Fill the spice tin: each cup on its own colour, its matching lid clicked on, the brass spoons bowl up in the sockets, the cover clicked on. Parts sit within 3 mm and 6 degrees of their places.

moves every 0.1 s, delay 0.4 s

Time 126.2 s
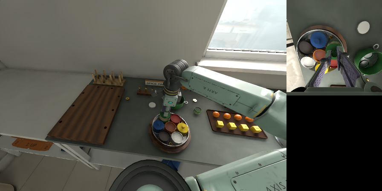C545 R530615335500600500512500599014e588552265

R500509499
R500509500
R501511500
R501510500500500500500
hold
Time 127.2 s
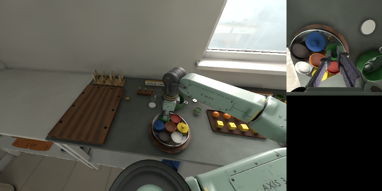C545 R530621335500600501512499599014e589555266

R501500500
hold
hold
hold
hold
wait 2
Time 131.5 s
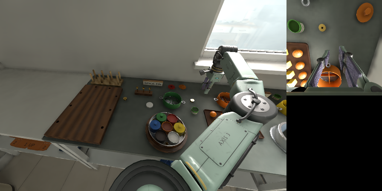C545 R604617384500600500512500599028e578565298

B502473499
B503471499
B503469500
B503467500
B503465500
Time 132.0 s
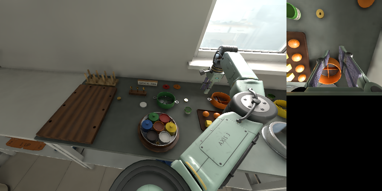C545 R604617384500600500512500599028e578565298

B503464500
B504462500
B504461500
B504460500
B504458500
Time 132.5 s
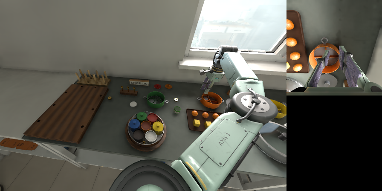C545 R604617384500600500512500599028e579565298

B504457499
B504456499
B504456500
B504455500
B504455500
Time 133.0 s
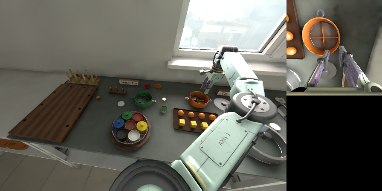C545 R604617384500600500512500599028e579565298

B504454500
B505452500
B505453499
B504453499
B504453500
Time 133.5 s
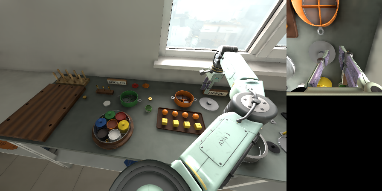C545 R604617384500600500512500599028e579565298

B504452500
B505454500
B505454500
B504455500
B504455500
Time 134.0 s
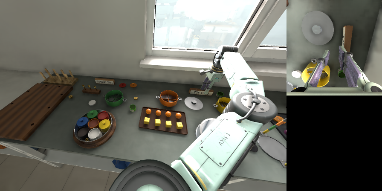C545 R604617384500600500512500599028e579565298

B504457500
B504457499
B504459499
B504460500
B503462500
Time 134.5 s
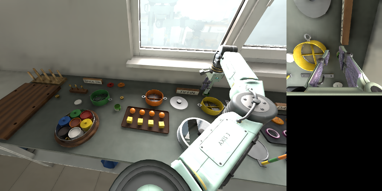C545 R604617384500600500512500599028e579565298

B503462500
B503464500
B504466500
R499500500 B503468500
B503469500
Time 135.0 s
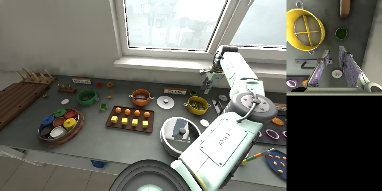C545 R604617384500600500512500599028e579565298

B503471500
B503474499
B502476499
B502478500
B502480500
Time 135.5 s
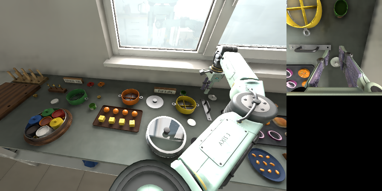C545 R604617384500600500512500599028e578565298

B502482500
B501485500
B501487500
B501490500
B501492500
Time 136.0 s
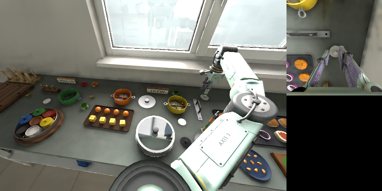C545 R604617384500600500512500599028e577565298

B500495500
B500497500
hold
hold
hold
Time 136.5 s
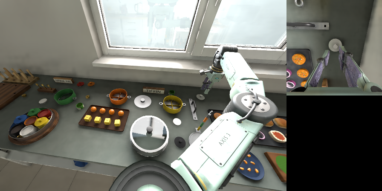C545 R604617384500600500512500599028e577565298

hold
R497500502
R494503504
R494510504
R497518502
R499522501
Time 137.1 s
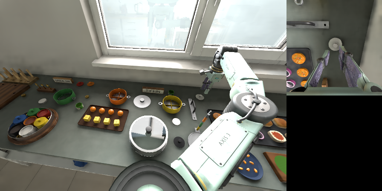C545 R603617384500600500512500599028e577565298

R500522500
R500518500
R500514500
R500509500
R500506500
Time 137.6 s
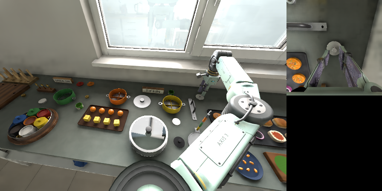C545 R602626386500600500512500599028e577569298

hold
hold
R500500500500500500472
hold
hold
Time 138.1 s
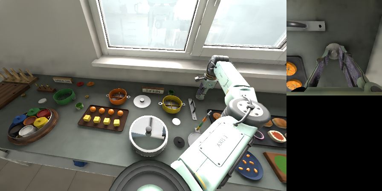C545 R602631386500600500512500599028e578571298

hold
hold
hold
hold
hold
R499492499
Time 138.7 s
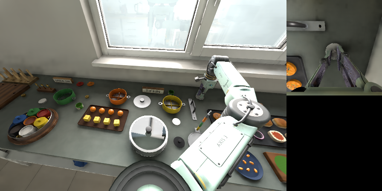C545 R602631386500600500512500599015e578571298

R498484498
R496478497
R494476497
R492477496
R491478495
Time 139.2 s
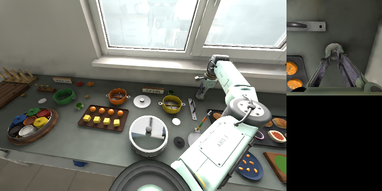C545 R601628385500600500512500599014e578569298

R483477490
R475478485
R464483480
R457490476
R453494473
